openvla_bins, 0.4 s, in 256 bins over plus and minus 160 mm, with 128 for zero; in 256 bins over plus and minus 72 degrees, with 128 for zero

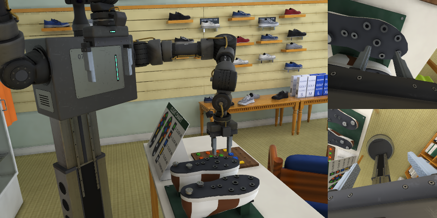R -141 -94 661, 5 96 28, -65 24 -72, 110. L 233 168 1002, 5 96 28, 98 -10 17, 51. Base. Camera 1442, -5 -96 -28

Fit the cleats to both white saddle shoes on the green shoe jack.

128 128 128 128 128 128 255 158 114 169 123 48 105 119 128 128 128
